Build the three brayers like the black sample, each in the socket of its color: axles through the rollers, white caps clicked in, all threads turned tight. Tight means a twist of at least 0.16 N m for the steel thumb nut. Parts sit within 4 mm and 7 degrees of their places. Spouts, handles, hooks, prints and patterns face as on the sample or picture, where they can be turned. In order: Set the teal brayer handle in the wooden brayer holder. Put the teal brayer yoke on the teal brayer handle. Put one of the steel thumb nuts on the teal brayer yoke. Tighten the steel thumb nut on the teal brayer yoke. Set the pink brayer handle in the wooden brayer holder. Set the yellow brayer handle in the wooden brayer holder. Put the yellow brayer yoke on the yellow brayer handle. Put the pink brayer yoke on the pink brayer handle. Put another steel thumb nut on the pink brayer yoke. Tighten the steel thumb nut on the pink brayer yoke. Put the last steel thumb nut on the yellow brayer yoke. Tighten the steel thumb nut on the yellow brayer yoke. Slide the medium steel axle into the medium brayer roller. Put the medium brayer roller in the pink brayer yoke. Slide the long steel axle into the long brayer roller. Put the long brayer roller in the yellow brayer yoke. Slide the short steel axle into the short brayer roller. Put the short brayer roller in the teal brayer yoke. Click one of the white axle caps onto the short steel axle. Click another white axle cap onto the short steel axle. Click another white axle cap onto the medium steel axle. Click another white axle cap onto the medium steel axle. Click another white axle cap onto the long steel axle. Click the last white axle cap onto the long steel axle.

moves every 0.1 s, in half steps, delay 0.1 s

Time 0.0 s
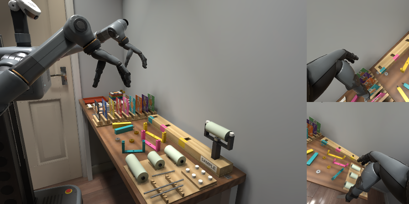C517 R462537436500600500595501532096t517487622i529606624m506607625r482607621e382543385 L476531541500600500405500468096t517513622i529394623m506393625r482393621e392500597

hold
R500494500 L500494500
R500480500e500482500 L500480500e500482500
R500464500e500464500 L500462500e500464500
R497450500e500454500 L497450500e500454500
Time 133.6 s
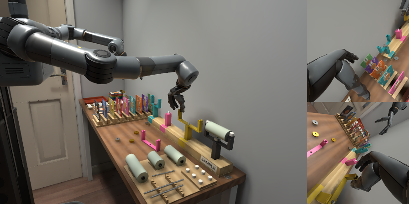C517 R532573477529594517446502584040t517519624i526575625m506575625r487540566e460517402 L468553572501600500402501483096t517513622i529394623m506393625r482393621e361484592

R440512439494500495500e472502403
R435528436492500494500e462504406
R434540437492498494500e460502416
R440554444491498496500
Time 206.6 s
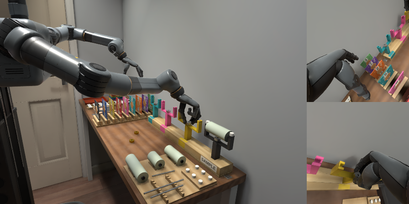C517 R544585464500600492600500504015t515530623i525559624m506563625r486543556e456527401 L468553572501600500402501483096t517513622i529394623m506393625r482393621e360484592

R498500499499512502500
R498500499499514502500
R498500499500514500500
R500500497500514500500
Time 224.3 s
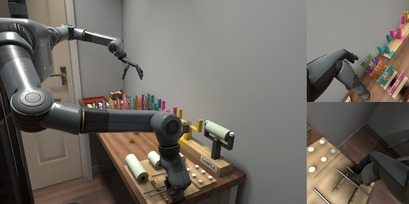C517 R520608383480591536552541425001t517538623i524555625m506554625r487541558e427538366 L468553572501600501402501483096t517513622i529394623m506393625r482393621e360484592

R492440561495468484500r500502499
R488440581494460481500
R487442592495456479500
R488450598495456479500
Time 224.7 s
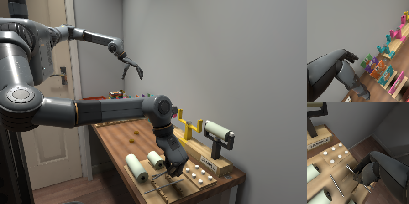C517 R518596397484595527573530439001t517538623i524555625m506554625r486543556e423537362 L468553572501600500402501483096t517513622i529394623m506393625r482393621e360484592

R489454601494456478500e501494496
R487460602494456478500e506494499
R486466604494454478500
R485472605494454478500
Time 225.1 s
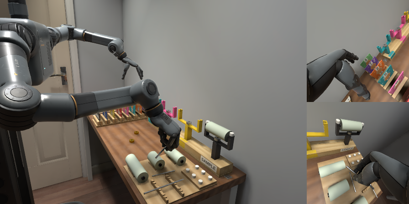C517 R515587418492598519593514466001t517538623i524555625m506554625r486543556e424536362 L468553572501600501402501483096t517513622i529394623m506393625r482393621e360484592

R486480608494456478500
R486492608495456479500
R485506605496454478500
R486522601495454476500
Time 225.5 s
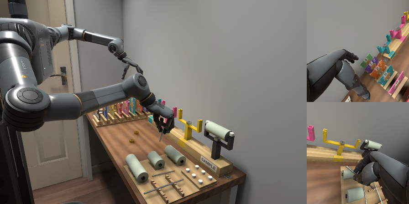C517 R512583441503599513600497499001t517538623i524555625m506554625r486543556e427540367 L468553572501600501402501483096t517513622i529394623m506393625r482393621e360484592

R487542592495456476500e509524529
R489564576494456478500
R490582557494456478500
R492588539495460479500
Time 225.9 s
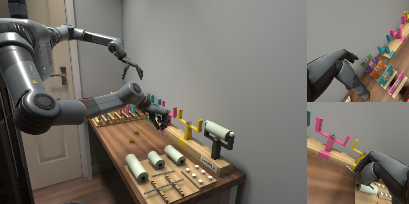C517 R510593460516598511593481532001t517538623i524555625m506554625r486543556e428545373 L468553572501600501402501483096t517513622i529394623m506393625r482393621e360484592

R493584520497466483500
R495564506498476489500
R500538500499488494500
R501518498
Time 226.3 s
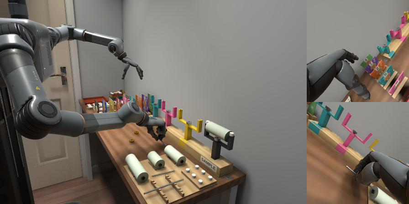C517 R509609464524596513581473552001t517538623i524555625m506554625r486543556e425550376 L468553572501600501402501483096t517513622i529394623m506393625r482393621e360484592

hold
hold
hold
R502500494500500500500
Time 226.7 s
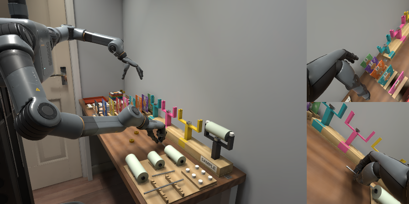C517 R509610464524596514581473552001t517538623i524555625m506554625r486543556e425550376 L468553572501600500402501483096t517513622i529394623m506393625r482393621e360484592

R503502490500498500500t502515495i499491497m500493497
R505502486
R505500486
R507498488
